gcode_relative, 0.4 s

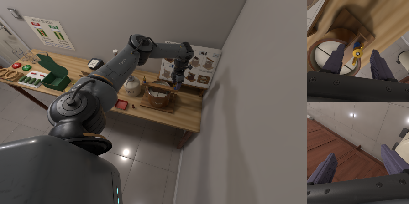R -32 -165 789, -63 10 -77, 76 -8 -64, 94. L 491 608 1041, 0 0 -100, 3 -100 0, 56. Base. Head 75 57. Camera 178 67 1742, 14 52 -84, 97 -25 0

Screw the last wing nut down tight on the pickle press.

T2 G91 G1 X-0.1 Y-0.2 Z0.5 A0.0 B0.0 C51.0 S60.2
